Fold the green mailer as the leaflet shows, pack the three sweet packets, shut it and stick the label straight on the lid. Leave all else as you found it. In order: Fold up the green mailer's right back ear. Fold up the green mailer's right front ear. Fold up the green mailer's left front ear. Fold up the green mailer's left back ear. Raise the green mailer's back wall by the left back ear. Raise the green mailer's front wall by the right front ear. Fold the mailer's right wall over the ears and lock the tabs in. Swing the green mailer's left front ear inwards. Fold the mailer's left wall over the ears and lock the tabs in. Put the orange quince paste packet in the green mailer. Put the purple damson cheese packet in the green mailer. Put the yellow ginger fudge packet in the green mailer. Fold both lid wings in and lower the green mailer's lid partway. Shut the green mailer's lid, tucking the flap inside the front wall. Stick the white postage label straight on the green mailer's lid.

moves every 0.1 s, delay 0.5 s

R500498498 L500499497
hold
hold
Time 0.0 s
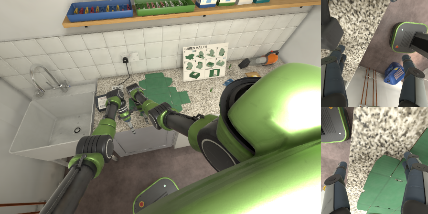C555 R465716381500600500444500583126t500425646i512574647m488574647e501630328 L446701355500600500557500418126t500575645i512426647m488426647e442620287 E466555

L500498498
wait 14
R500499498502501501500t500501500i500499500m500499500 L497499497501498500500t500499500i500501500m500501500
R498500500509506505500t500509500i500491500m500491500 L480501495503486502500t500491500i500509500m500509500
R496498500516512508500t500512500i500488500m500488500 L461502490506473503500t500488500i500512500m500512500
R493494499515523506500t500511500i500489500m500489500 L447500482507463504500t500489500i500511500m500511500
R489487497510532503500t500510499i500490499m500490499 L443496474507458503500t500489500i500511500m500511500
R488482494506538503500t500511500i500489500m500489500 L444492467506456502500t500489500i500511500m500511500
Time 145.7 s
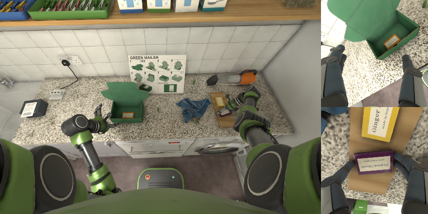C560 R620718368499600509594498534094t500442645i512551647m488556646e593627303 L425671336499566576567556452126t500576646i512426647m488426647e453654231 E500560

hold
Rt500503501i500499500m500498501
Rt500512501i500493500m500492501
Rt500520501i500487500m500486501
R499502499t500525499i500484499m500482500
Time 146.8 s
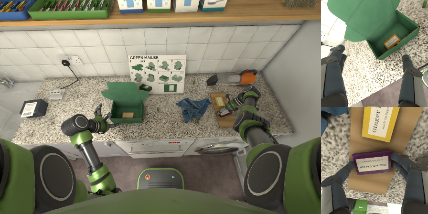C560 R620718368499600509594498534082t500448645i512545647m488549647e593628303 L425671336499566576567556452126t500576646i512426647m488426647e453654232 E500560

hold
R499497499
hold
hold
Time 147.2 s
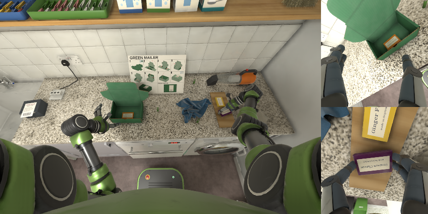C560 R619713367499600509594498534079t500450645i512546647m488546647e590631299 L425671335499566575567556452126t500576646i512426647m488426647e452654231 E500560

R497498498
R486491497504503498500
R474483496508506496500
R464477495512508494500
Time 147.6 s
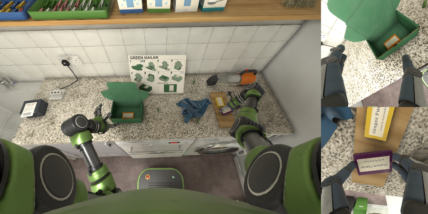C560 R620710367499600509594498534079t500450645i512546647m488546647e590632299 L425671336499566576567556452126t500576646i512426647m488426647e453654231 E500560

R457474493512508494500
R443472492510508497500
R429473492507507501500
R418477492502505504500
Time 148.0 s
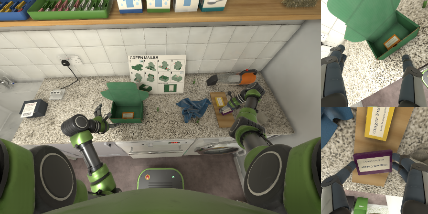C560 R618709367500600510594497533079t500450645i512546647m488546647e588634297 L425671335499566575567556452126t500576646i512426647m488426647e452654231 E500560

R413482492498502505500
R411486492495500506500
R410489492492498505500
R409491492490497504500
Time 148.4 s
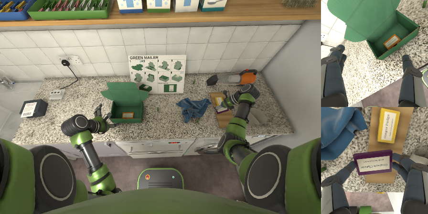C560 R606701366507597522596488524079t500450645i512546647m488546647e575646283 L425671335499566575567556452126t500576646i512426647m488426647e453654231 E500560

R409492492489497503500
R409494492491499502500
R409495493495501501500
R409495493498504501500
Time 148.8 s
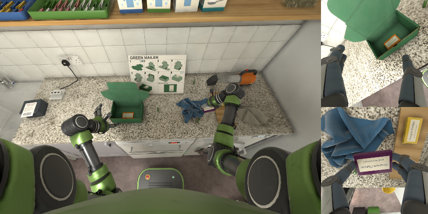C560 R579695364504598522598491520079t500450645i512546647m488546647e564651275 L425671336499566575567556452126t500576646i512426647m488426647e453654231 E500560

R409496494499505501500
R409496494500505501500
R409497495500505501500
R408497497501506501500
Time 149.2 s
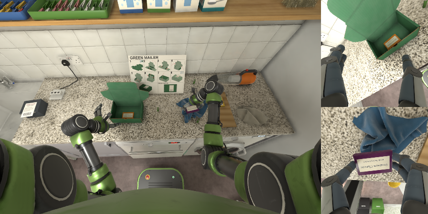C560 R549692361501599511597497523079t500450645i512546647m488546647e557652275 L425671336499566575567556452126t500576646i512426647m488426647e453654231 E500560

R408497498501506501500
R408498499501506501500
R408499500500506501500
R409500501500506501500
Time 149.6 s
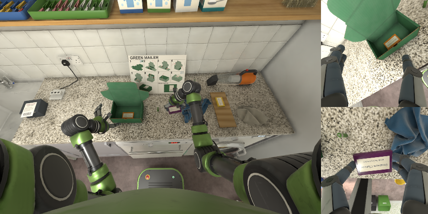C560 R519691359502600509598497518079t500450645i512546647m488546647e550652274 L425671336499566575567556452126t500576646i512426647m488426647e453654231 E500560

R409502501500506501500
R409505501501506501500
R413512502501505501500
R429531504501504501500
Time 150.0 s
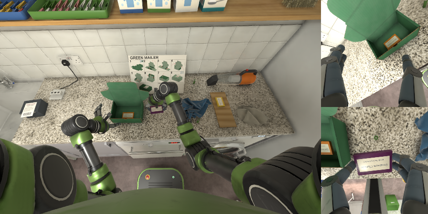C560 R490690359502600509599497512079t500450645i512546647m488546647e541650278 L425671336499566575567556452126t500576646i512426647m488426647e453654231 E500560

R449549505501503501500
R473557504
R489553502
R498541501
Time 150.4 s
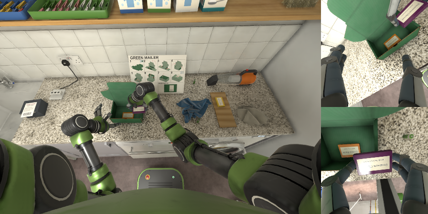C560 R460691359503600508600497505079t500450645i512546647m488546647e527643286 L425671336499566575567556452126t500576646i512426647m488426647e453654231 E500560

R502528500
R502515500
hold
hold
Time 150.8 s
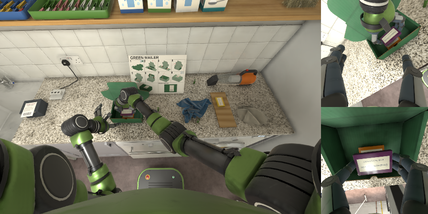C560 R440705360503600508600497501079t500450645i512546647m488546647e514633293 L426671336499566575567556452126t500576646i512426647m488426647e454654231 E500560

hold
hold
R502501499t500516500i500484499m500491500
Rt500504500i500495500m500497500
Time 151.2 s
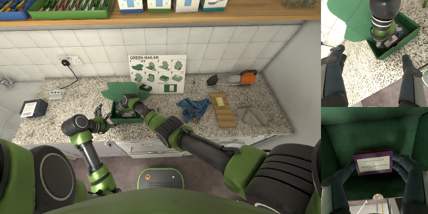C560 R439716361502600508600498500079t500450645i512546647m488546647e510628296 L425671335499566575567556452126t500576646i512426647m488426647e453654231 E500560

Rt500499500i500501500m500501500
Rt500498500i500502500m500502500
Rt500497500i500503500m500503500
Rt500496500i500505500m500505500
Rt500492500i500509500m500508500
Rt500496500i500507500
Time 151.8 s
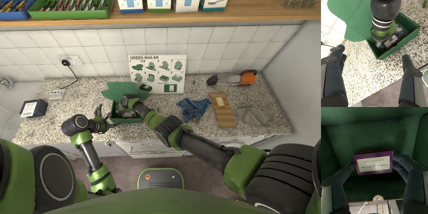C560 R439716361502600509600498500081t500449645i512546646m488547646e509627297 L425671336499566576567556452126t500576646i512426647m488426647e453654231 E500560

hold
hold
R501495499
R501483499
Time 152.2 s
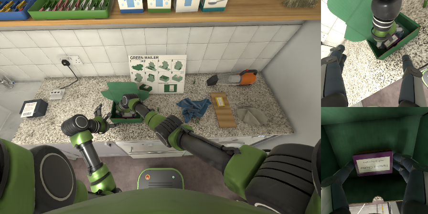C560 R439717361502600509600498500088t500445645i512550647m488551646e510628297 L425671336499566575567556452126t500576646i512426647m488426647e454654231 E500560

R502466498
R504446497500501500500
R512434495500504500500
R532438494500512500500
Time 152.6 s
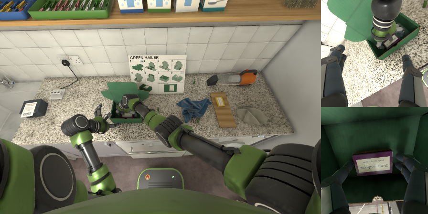C560 R439717361502600509600498500097t500442645i512556647m488556646e510628297 L425671335499566576567556452126t500576646i512426647m488426647e454654231 E500560

R555451494499520500500
R572468495498527501500
R582481496498530501500
R585492497498532501500
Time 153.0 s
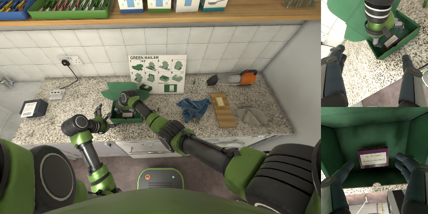C560 R440705361502600509600498500097t500442645i512556647m488556646e513632293 L425671335500566575567556452126t500576646i512426647m488426647e454654231 E500560

R587498497498532501500
R586501499499531501500
R586502501499530501500
R586502504499528500500
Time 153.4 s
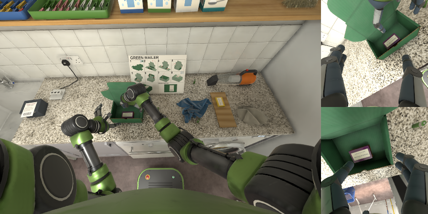C560 R456690359502600507598499478097t500442645i512556647m488556646e524642285 L425671336500566576567556452126t500576646i512426647m488426647e454654231 E500560

R586503506499527500500
R586504509499524500500
R586505512499522500500
R585505515499520500500
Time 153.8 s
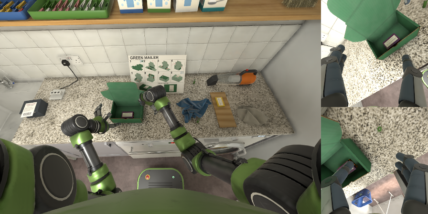C560 R484689359502600505584501446097t500442645i512556647m488556646e538650275 L425671336500566576567556452126t500576646i512426647m488426647e453654231 E500560

R584505517499519500500
R584505519499518500500
R584506520499516500500
R583506521500515500500
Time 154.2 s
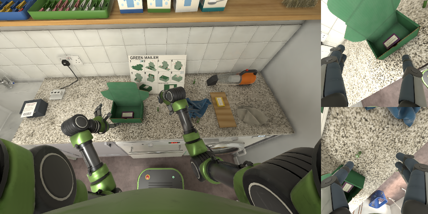C560 R512689362502600503565501424097t500442645i512556647m488556646e547654267 L425671336500566576567556452126t500576646i512426647m488426647e453654231 E500560

R583506522500514500500
R582505523500514500500
R582505524500513500500
R582505524500513499500
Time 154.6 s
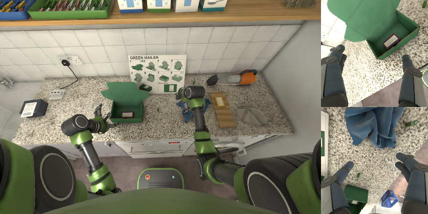C560 R539691368502600501547500412097t500442645i512556647m488556646e553654267 L425671336499566576567556452126t500576646i512426647m488426647e453654231 E500560

R581506525500512499500
R581506525500512500500
R581505525500512500500
R581505524500512500500
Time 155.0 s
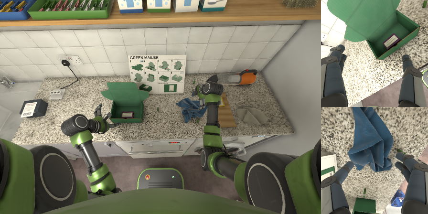C560 R566693375501600500532500405097t500442645i512556647m488556646e558652273 L425671336499566576567556452126t500576646i512426647m488426647e453654231 E500560

R575504522500511499500
R553502515500508499500
hold
R509499502
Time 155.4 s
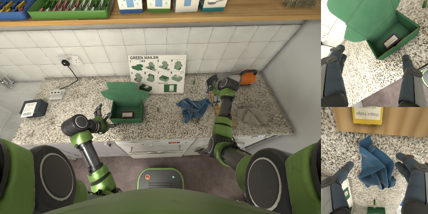C560 R592696384500600499518499402097t500442645i512556647m488556646e566648284 L425671336499566576567556452126t500576646i512426647m488426647e453654231 E500560

hold
hold
R499501499
R500509499i500501500m500501500
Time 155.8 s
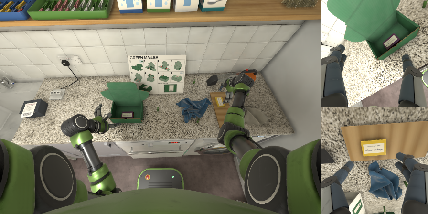C560 R614697390500600498507498400097t500442645i512556647m488556646e577639295 L425671335499566575567556452126t500576646i512426647m488426647e452654231 E500560

R500517499
R501523498
R501526498t500499501i500501500
R501527498
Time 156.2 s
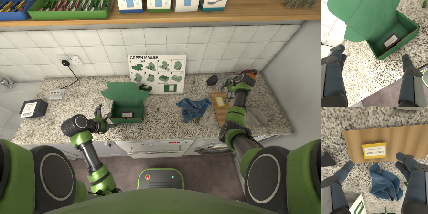C560 R616697391500600499506499400097t500442645i512556647m488556646e579638296 L425671335499566576567556452126t500576646i512426647m488426647e453654231 E500560

R500527498
R500526498
R499526499
R499523499
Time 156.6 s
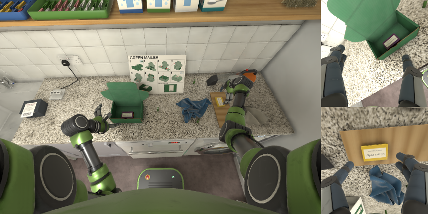C560 R616703391500600498506498400098t500442645i512557647m488557646e579638297 L425671335499566575567556452126t500576646i512426647m488426647e453654231 E500560

R499519499
R499512499
R500506499
hold
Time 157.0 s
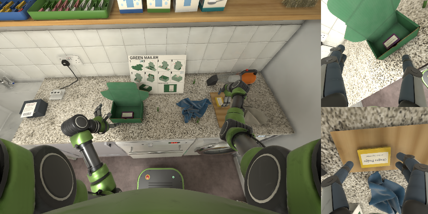C560 R616712391500600498506498400099t500441646i512557647m488557646e580637298 L425671335499566576567556452126t500576646i512426647m488426647e453654231 E500560

hold
hold
Rt500503499i500496500m500495500
Rt500504499i500495500
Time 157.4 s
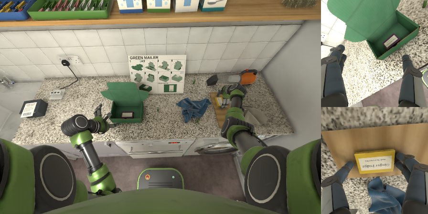C560 R616718391500600499506499400098t500442646i512557647m488557646e581635300 L425671335499566576567556452126t500576646i512426647m488426647e453654231 E500560

Rt500505500m500494500
Rt500507501i500494501m500493501
R499502498t500508501i500493501m500493501
Rm500493501
hold
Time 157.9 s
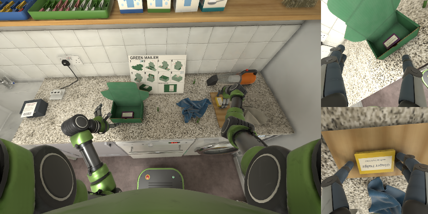C560 R617718391500600500506499400099t500442646i512557646m488557646e581635301 L425671336499566576567556452126t500576646i512426647m488426647e453654232 E500560

Rt500506500i500495500
Rt500506500i500495500
Rt500506500i500495500m500495500
Rt500506500i500495500
